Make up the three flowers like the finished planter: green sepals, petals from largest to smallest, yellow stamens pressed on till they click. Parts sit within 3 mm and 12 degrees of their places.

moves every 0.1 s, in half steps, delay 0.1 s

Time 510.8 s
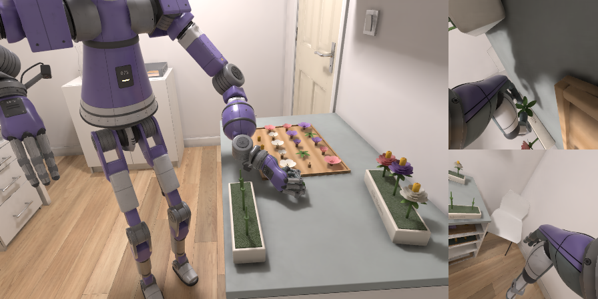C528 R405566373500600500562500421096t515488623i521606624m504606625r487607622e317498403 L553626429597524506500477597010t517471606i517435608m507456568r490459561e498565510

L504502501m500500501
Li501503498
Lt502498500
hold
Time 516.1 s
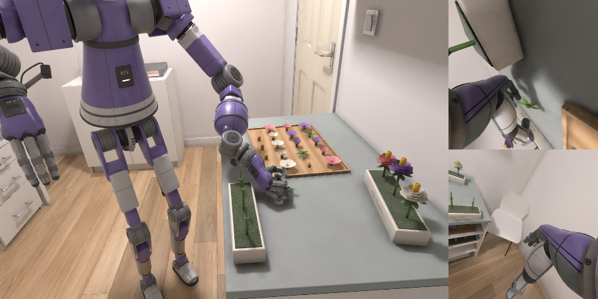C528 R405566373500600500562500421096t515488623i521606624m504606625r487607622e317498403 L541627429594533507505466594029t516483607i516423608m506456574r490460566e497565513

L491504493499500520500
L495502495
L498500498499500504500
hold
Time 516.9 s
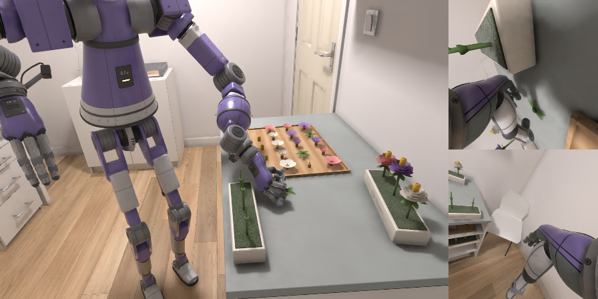C528 R405566373500600500562500421096t515488623i521606624m504606625r487607622e317498403 L539628427589546506510468594029t516483607i516423608m506456574r490460566e499564513

L500470500498496502500
L500484502497494506500
L502490500492488513500
L504492501487482518500
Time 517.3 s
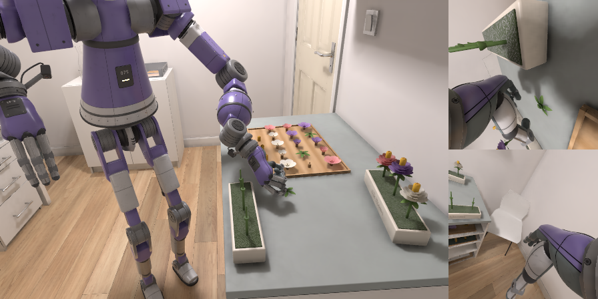C528 R405566373500600500562500421096t515488623i521606624m504606625r487607622e317498403 L538623427587548508508470595029t516483607i516423608m506456574r490460566e501562514

L504496501485480522500
L504498501484478524500t500497500i500503500
L504500503484476524500t501492500i501508500
L504502503484476524500i501504500
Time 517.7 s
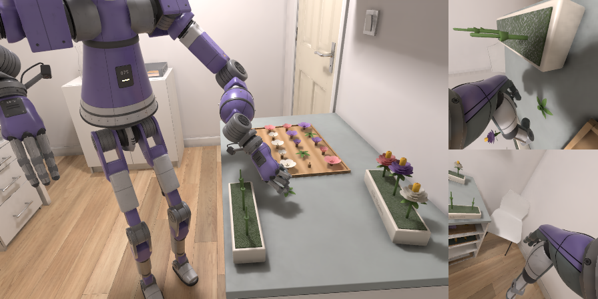C528 R405566373500600500562500421096t515488623i521606624m504606625r487607622e317498403 L539622427576563515497481598026t516482607i516425608m506456574r490460566e501562514

L504502503484478524500t500495498i501505498m500500498r500500499
L504500503484478526500t499503500i500502500m500501500r500500501
L504500503484478524500t500501500i500504500r500500501
L506500503484476524500t500499501i500504501m500500501
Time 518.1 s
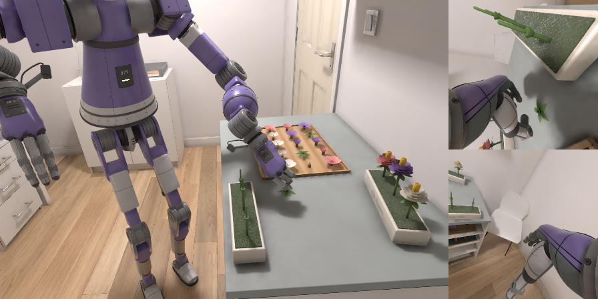C528 R405566373500600500562500421096t515488623i521606624m504606625r487607622e317498403 L539623428563576518485489598018t517476606i517430607m506456573r490460565e501562515

L506502503484478524500t501496500
L506502503484478524500t500496500
L506502503484478524500t501496498i501505498m500500499r500500499
L504502503484476526500t501488496i502512495m500500497r500500497
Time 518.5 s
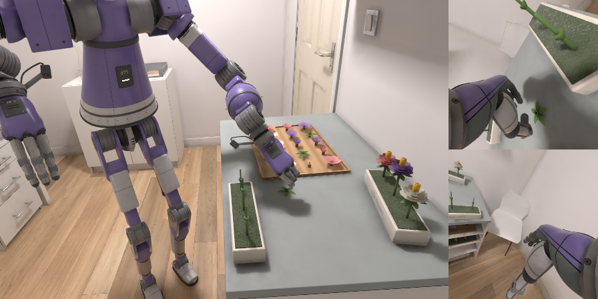C528 R405566373500600500562500421096t515488623i521606624m504606625r487607622e317498403 L540624429543589517468497595013t517474606i517434608m507456574r490460566e500563515

L503502505484476526500t500499500i500500501m499500500r500500499e505498507
L505502505484478524500i499495502m500500501r500500501
L507502505484478524500m500500502
L505504505484478524500t500502501
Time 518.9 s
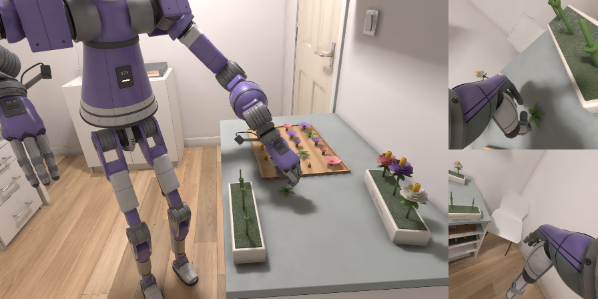C528 R405566373500600500562500421096t515488623i521606624m504606625r487607622e317498403 L540625429522597512452501588009t517471606i518436608m506457574r490460566e501563517

L505506505485478522500
L505506505485478522500
L503508505487482518500
L502510502490488513500
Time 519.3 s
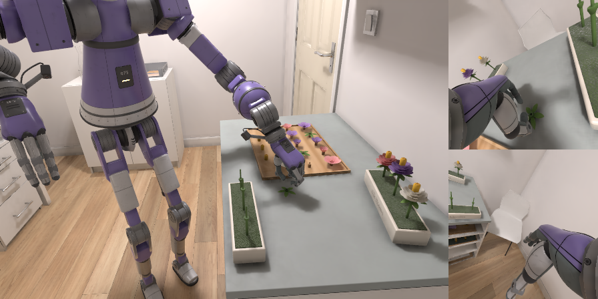C528 R405566373500600500562500421096t515488623i521606624m504606625r487607622e317498403 L540626430507600504440501580011t517472606i517434608m506457574r490460566e500563518

L502512500495494507500
L500514502
hold
hold
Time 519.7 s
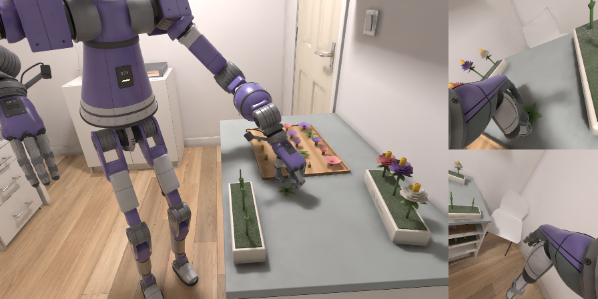C528 R405566373500600500562500421096t515488623i521606624m504606625r487607622e317498403 L540629430500600500435500576011t517472606i517434608m506457574r490460566e499564518

L500500500
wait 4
L502514500500504500500
L504528503500506500500
L504530503
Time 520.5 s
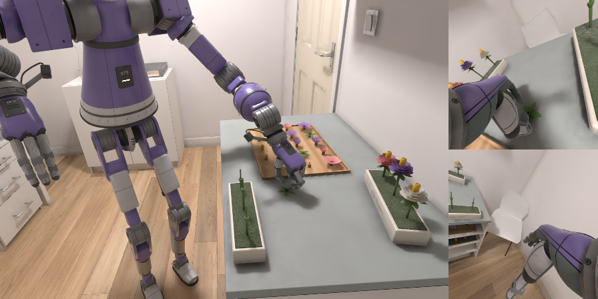C528 R405566373500600500562500421096t515488623i521606624m504606625r487607622e317498403 L540629430500600500436500576011t517472606i517434608m506457574r490460566e499564518

L502520500500502500500
L500512500
hold
hold
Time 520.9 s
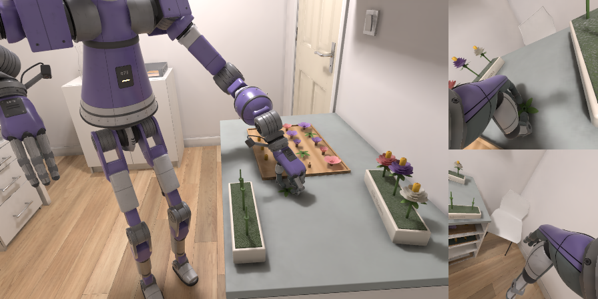C528 R405566373500600500562500421096t515488623i521606624m504606625r487607622e317498403 L541634431500600500438500578011t517472606i517434608m506457574r490460566e499565516

L500500500t500497500i500503500
Lt500495500i500505500
hold
Li500505500
Lt500503500i500505500
